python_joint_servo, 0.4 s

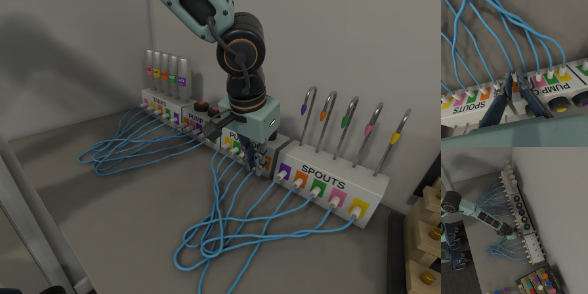R joints 9 34 -20 99 38 35 -54, 597 -206 928, 37 1 -93, -2 100 1, 12. Torso joints 335. Base. Camera 220 -419 1227, 65 56 -52, 68 -74 6
arm.servo_j([0.164, 0.598, -0.346, 1.719, 0.656, 0.603, -0.938])
arm.gripper.move(0.012)
torso.move(0.335)
base.move(0.000, 0.000, 0.000)

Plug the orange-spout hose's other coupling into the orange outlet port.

arm.servo_j([0.148, 0.623, -0.361, 1.674, 0.635, 0.625, -0.903])
arm.gripper.move(0.000)
